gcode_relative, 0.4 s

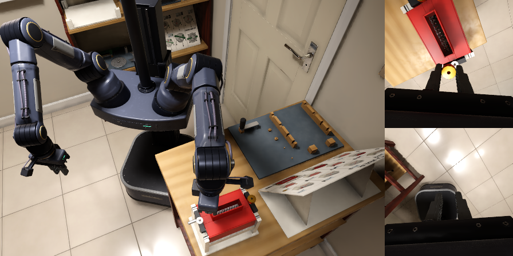R 504 -149 112, 0 0 -100, 5 -100 0, 24. L 576 409 241, 0 0 -100, 100 5 0, 25. Base. Camera 875 444 969, -60 -15 -79, -21 98 -3

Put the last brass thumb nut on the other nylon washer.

T2 G91 G1 X15.1 Y-9.7 Z-44.3 A0.2 B0.0 C-0.3 S0.0
